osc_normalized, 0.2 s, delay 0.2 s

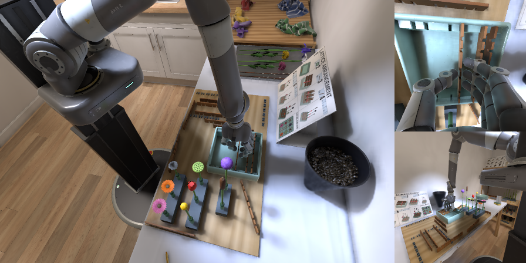R 496 274 83, 11 6 -99, 92 38 13, 10, tips 0 -18 176, 30 16 178, 0 16 178, -30 16 178. Base. Camera 682 -148 835, -42 42 -80, 79 60 -10

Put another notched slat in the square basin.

[-0.043, -0.029, 0.133, -0.018, -0.008, -0.138, 0.86, 0.000, 0.000, 0.000, 0.000, 0.000, 0.000, 0.000, 0.000, 0.000, 0.000, 0.000, 0.000, 0.000, 0.000, 0.000]
